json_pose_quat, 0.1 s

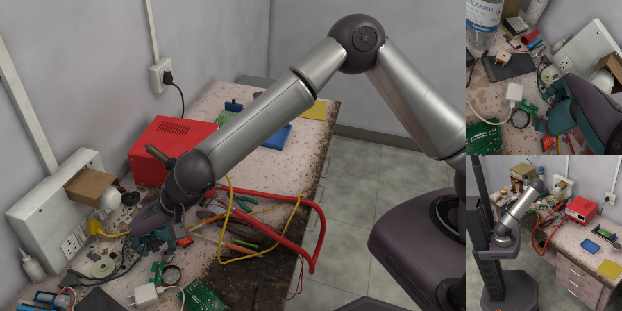R 307 580 95, -3 -6 -100, 41 91 -7, 24, tips 15 20 124, 15 74 125, 6 43 75, -10 40 66, -21 39 60. Camera -163 603 721, 71 -31 -64, -40 -91 -1
{"arm": {"position": [0.307, 0.580, 0.095], "rotation": [0.006, -0.208, -0.978, 0.034], "gripper": 0.024, "thumb": [0.015, 0.020, 0.124], "index": [0.015, 0.074, 0.125], "middle": [0.006, 0.043, 0.075], "ring": [-0.010, 0.040, 0.066], "little": [-0.021, 0.039, 0.060]}}

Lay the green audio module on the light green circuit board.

{"arm": {"position": [0.306, 0.580, 0.083], "rotation": [0.005, -0.208, -0.978, 0.033], "thumb": [0.015, 0.019, 0.125]}}
